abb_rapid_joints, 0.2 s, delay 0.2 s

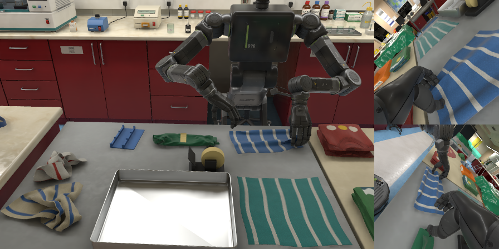R joints 55 41 -44 87 89 -80 -48, 502 -183 887, 0 2 -100, 16 99 2, 51, tips 15 14 124, 21 80 125, 4 80 125, -12 81 121, -27 82 109. L joints 49 30 -60 105 23 -82 57, 504 97 816, 1 0 -100, -100 5 -1, 44, tips 14 -18 124, 21 -77 125, 4 -77 125, -13 -76 122, -27 -78 109. Torso joints 276. Base. Camera 1604 -273 1520, -86 -5 -51, -5 100 0
T_ROB_R: MoveAbsJ [55.3,41.0,-44.1,87.1,89.2,-79.8,-48.5], vmax, fine, tool0;
T_ROB_R: g_MoveTo 50.8;
T_ROB_R: Set_thumb [15.0,13.9,124.4];
T_ROB_R: Set_index [21.0,79.7,125.3];
T_ROB_R: Set_middle [4.1,79.7,125.0];
T_ROB_R: Set_ring [-12.4,80.8,121.5];
T_ROB_R: Set_little [-27.3,82.1,109.2];
T_ROB_L: MoveAbsJ [48.6,30.0,-59.9,105.4,22.9,-81.7,56.9], vmax, fine, tool0;
T_ROB_L: g_MoveTo 43.6;
T_ROB_L: Set_thumb [14.4,-18.4,124.3];
T_ROB_L: Set_index [20.8,-76.8,125.5];
T_ROB_L: Set_middle [4.3,-77.3,125.2];
T_ROB_L: Set_ring [-12.6,-75.9,121.5];
T_ROB_L: Set_little [-27.2,-78.0,109.4];
Set_torso [276.2];
Set_base [0.0,0.0,0.0];

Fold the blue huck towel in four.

T_ROB_R: MoveAbsJ [55.3,41.0,-44.1,87.2,89.2,-79.8,-48.4], vmax, fine, tool0;
T_ROB_R: g_MoveTo 51.3;
T_ROB_R: Set_thumb [15.2,13.3,124.2];
T_ROB_R: Set_index [21.0,79.8,125.0];
T_ROB_R: Set_middle [4.1,79.2,125.3];
T_ROB_R: Set_ring [-12.4,80.6,121.5];
T_ROB_R: Set_little [-27.3,82.9,109.2];
T_ROB_L: MoveAbsJ [47.8,30.5,-60.1,106.1,22.4,-81.4,57.2], vmax, fine, tool0;
T_ROB_L: g_MoveTo 2.0;
T_ROB_L: Set_thumb [16.5,-44.3,118.7];
T_ROB_L: Set_index [20.8,-60.3,122.4];
T_ROB_L: Set_middle [4.4,-65.8,123.0];
T_ROB_L: Set_ring [-12.5,-66.1,121.5];
T_ROB_L: Set_little [-27.2,-68.2,109.4];
Set_base [0.0,0.1,0.0];
